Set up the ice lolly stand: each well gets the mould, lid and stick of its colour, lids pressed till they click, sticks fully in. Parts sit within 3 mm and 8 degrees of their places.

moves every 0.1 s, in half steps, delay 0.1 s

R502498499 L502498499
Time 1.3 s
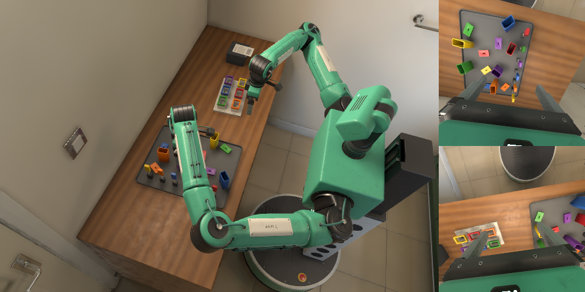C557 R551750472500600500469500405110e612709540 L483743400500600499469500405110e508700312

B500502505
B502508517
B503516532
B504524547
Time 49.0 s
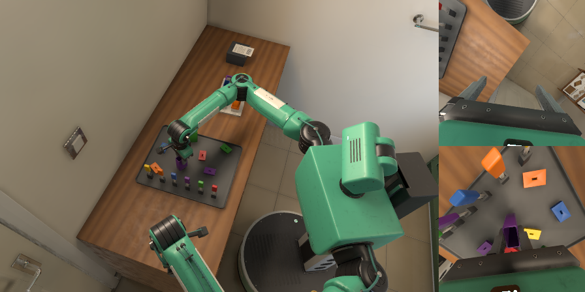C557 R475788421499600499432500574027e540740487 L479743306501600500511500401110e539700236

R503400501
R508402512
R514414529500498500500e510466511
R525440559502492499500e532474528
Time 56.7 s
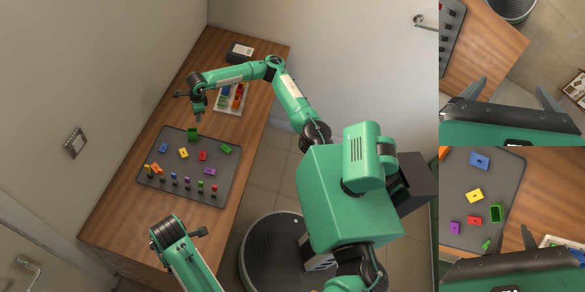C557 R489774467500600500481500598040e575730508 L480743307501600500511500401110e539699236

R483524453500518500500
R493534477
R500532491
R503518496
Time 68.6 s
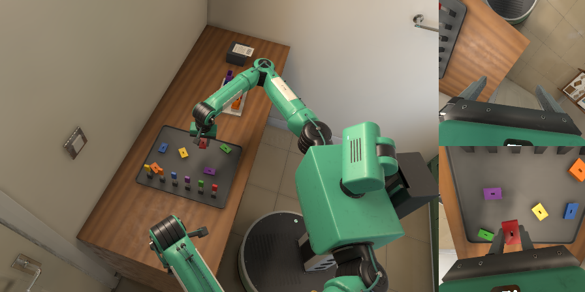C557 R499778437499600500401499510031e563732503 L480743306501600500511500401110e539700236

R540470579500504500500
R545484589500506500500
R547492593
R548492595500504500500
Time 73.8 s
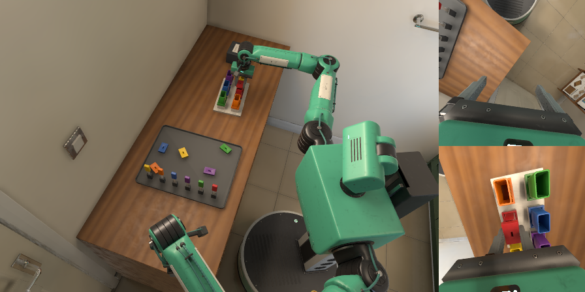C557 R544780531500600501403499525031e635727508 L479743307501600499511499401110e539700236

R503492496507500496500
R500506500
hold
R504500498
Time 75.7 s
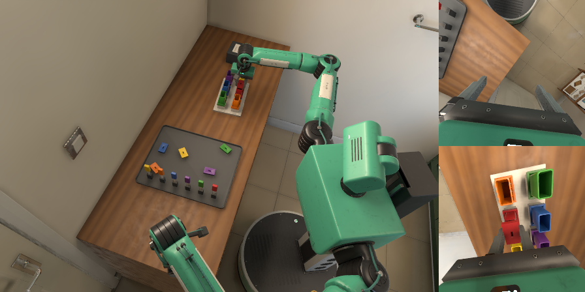C557 R545780530501600508403499525031e635726508 L480743307501600500511500401110e539700236

R502510499
R501510497
R501512497
R502516499
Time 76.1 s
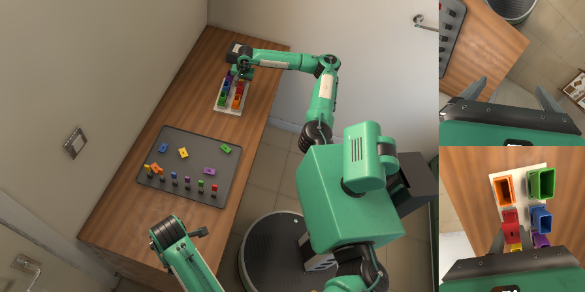C557 R545782530501600509403499525031e635725508 L480743306501600500511500401110e539700236

R502522499
R502526499
R502524499
hold
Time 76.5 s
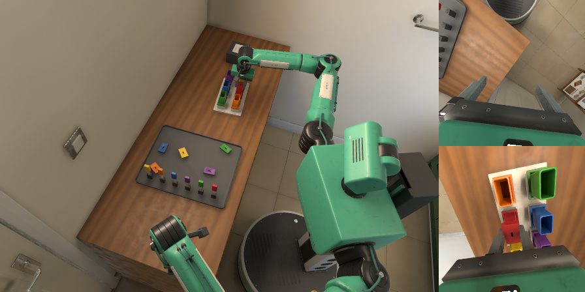C557 R545783530501600509403498525031e635725508 L480743306501600500511500401110e539700236

hold
hold
R501504497e498508501
R502486499502500499500
R502464499510500497500
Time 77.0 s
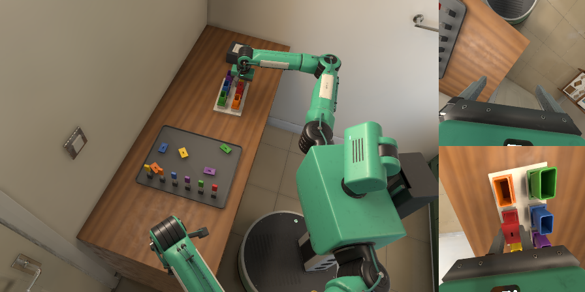C557 R545783530501600509403499525031e635726508 L480743306501600500511500401110e539700236

R504450500518500495500
R505466497515500495500
R504490498510500497500
R503504501
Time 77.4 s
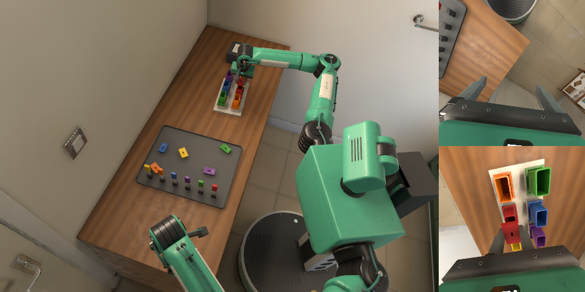C557 R545776531504598518403499525031e635724508 L480743306501600500511500401110e539700235

R503504501
hold
R501498497
hold
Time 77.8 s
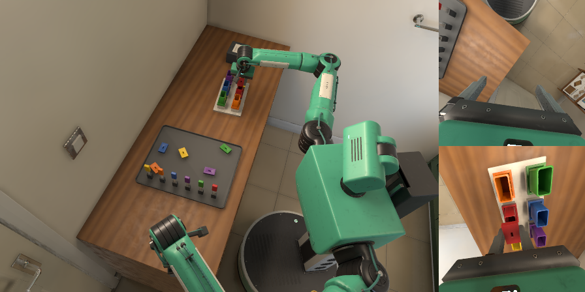C557 R545777531504598520403499525031e635724508 L480743307501600500511500401110e539700236

hold
R502510499
R503520496500502500500
R503518496
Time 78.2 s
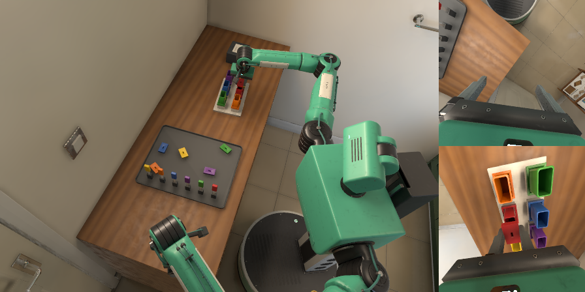C557 R545779531504598520403499525031e634724508 L480743306501600500511500401110e539700236

R501508497
R501502497
hold
hold
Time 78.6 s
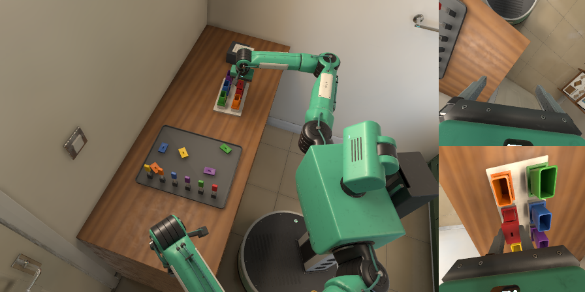C557 R545781531505598520403499526031e634724508 L480743307501600500511500401110e539700236

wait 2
R504502500502498499500
R504506500
R503508501
R502508499e492508502
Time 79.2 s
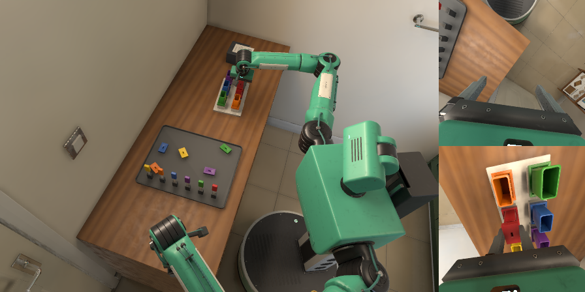C557 R545782531505598520403500525031e634724508 L480743306501600500511500401110e539700236

R502510499
R502512499
R504516498
R504520498
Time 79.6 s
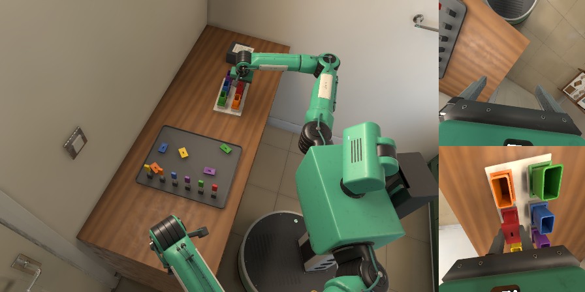C557 R545784531504598521403499525031e634725508 L480743306501600500511500401110e539700236

R504520498
hold
hold
R504510498
R504500498498500496513
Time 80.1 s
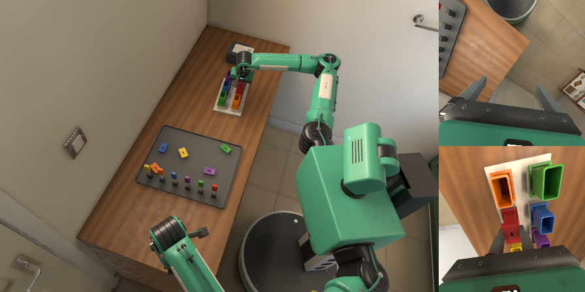C557 R545784531504598521403499525031e634724508 L480743306501600500511500401110e539700236

R504498498
hold
R504498498500500500500
R504498498
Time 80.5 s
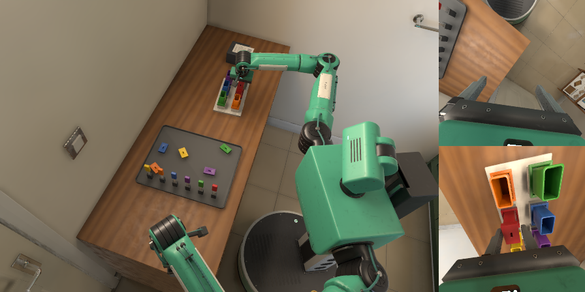C557 R545784531505598520403500525044e634724508 L479743307501600500511500401110e539700236

hold
R501494497
R500472496
R499452489
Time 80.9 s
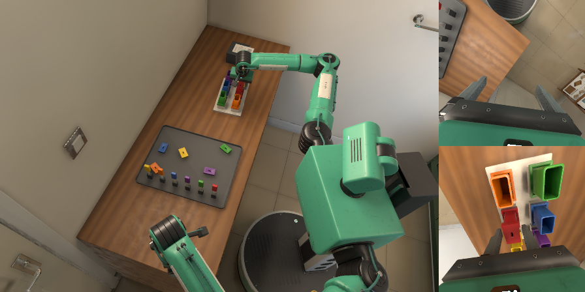C557 R545783531505598520403500525044e634724508 L480743307501600500511500401110e539700236

R496448466498506501503e495508503
R492460439496510502505
R484486414494514501500
R481510395492518502503
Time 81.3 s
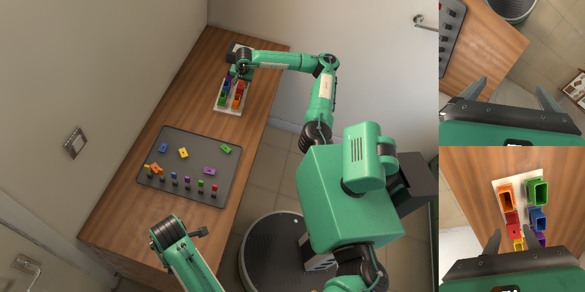C557 R543774522505598519404499529049e633725508 L480743306501600500511500401110e539700236

R479520387492518502500e464508509
R481522386493518504503e457512508
R479520387493518504500
R479522387491518505503
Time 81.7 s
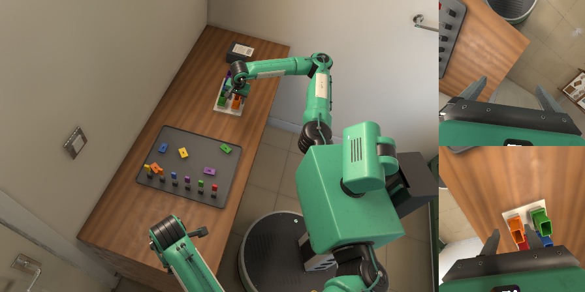C557 R538779499505599513409500542055e627726510 L480743306501600500511500401110e539700236

R478522386491520505500
R479522387493520504504
R479520387491518505500
R479520387491518505500
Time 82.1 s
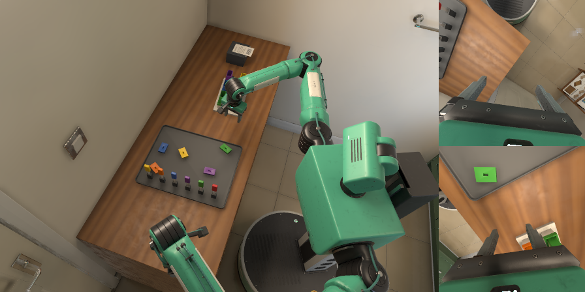C557 R532784475504600507416500554062e615726512 L480743306501600500511500401110e539700236

R481520391493518504500
R481522395494516505504
R484528414494514505500
R488536437496510504500
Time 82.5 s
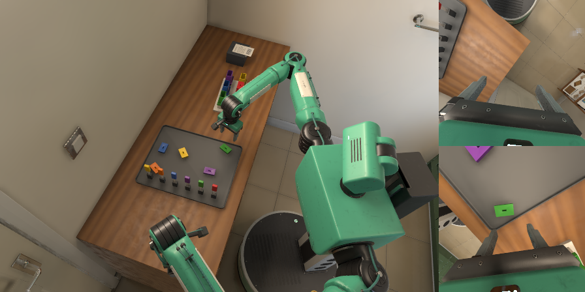C557 R527789452501600502423500564066e599728512 L479743306501600500511500401110e539700236

R494542462496506502500
R501540484498502501500
R503524496
R502510499
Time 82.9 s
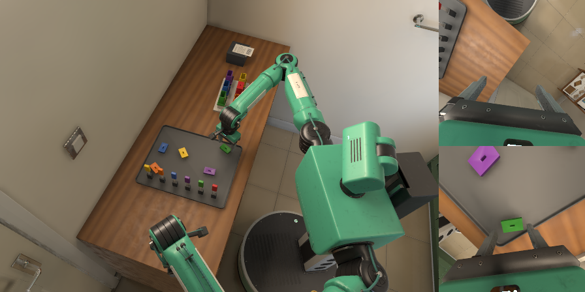C557 R526797446500600500426500567066e590730511 L480743307501600500511500401110e539700236

hold
hold
hold
R502514499
R500528500500502500500
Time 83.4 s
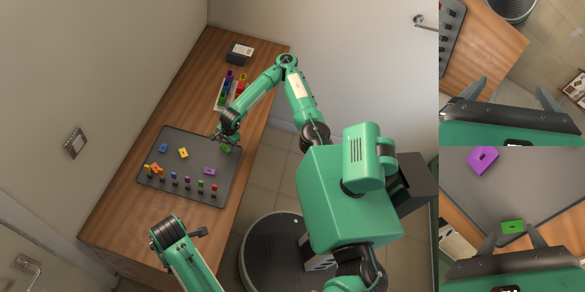C557 R526798446500600500426500567066e590730511 L480743306501600500511500401110e539700236

R500532500
R501526497
R503516496
R502504499
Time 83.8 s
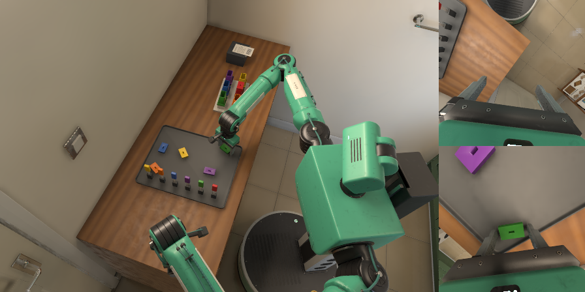C557 R525805446500600500427500568066e589731511 L479743307501600500511500401110e539700236

hold
R502496499500500500460
R502498499500500500460
R502498499500500500460
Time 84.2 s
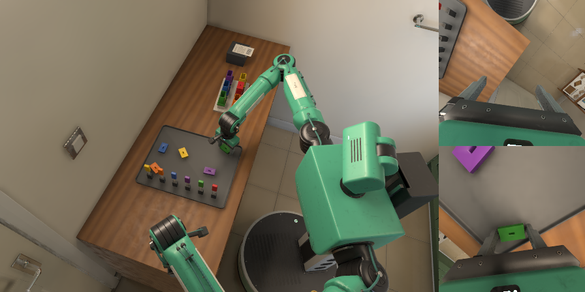C557 R525805446500600500427500568052e589731511 L480743307501600500511500401110e539700236

R504498498500500500490
R502498499500500500490
R502498499500500500490
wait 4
R501474497
R502446499
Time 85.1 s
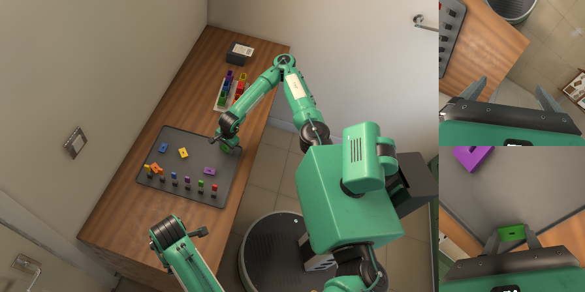C557 R525805446500600500427500568051e589731511 L480743306501600500511500401110e539700236

R502420504
R503410510500502500500
R500420527500512500500
R498440546502522499500
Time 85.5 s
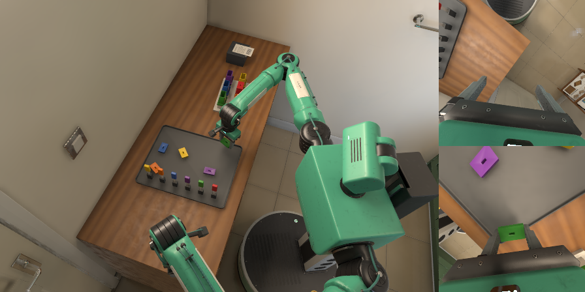C557 R525791447500600500427500568051e592729512 L480743306501600500511500401110e539700236

R496460567502532499500e540500504 Le496502504
R495470579500536500500
R495476583500538500500
R496480585502538499500
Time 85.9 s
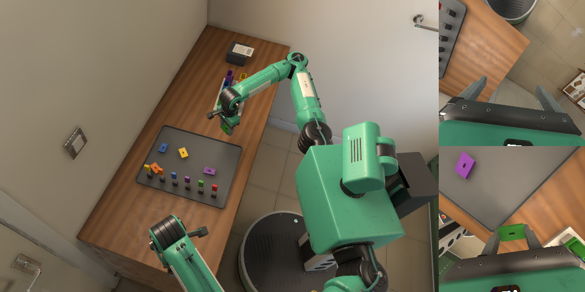C557 R525781460500600499443501582051e602728512 L480743307501600500511500401110e539700236

R496478585503538501500
R496478585501538502500
R497478587501540502500
R497478587502538499500
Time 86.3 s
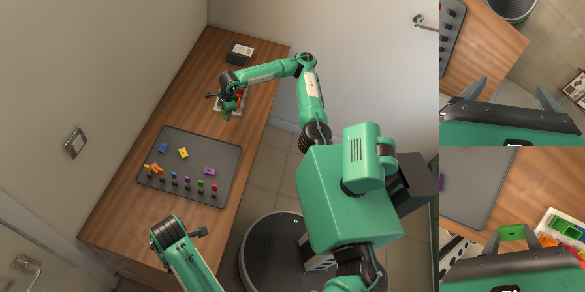C557 R524777479500600499469501595051e610727512 L480743306501600500511500401110e539700236

R495478588502538499500e510506502
R494478586503538501500
R496478585503538501500
R497480582502538499500
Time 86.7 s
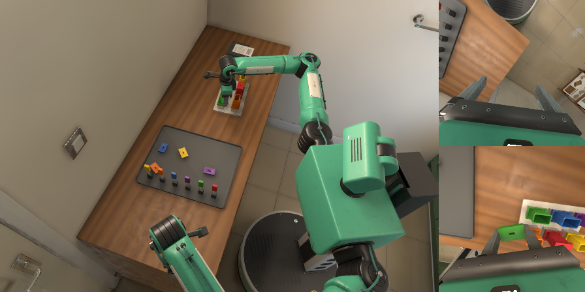C557 R523773498500600499497501600051e614728512 L480743307501600500511500401110e539700236

R497490573500534500500
R496502558501528502500
R499518534503516501500
R503530514
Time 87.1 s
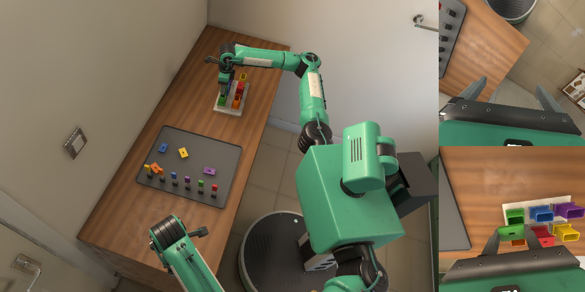C557 R522771514500600499522501598051e614727512 L480743307501600500511500401110e539700236

R503524501
R502510499
R501500497
hold
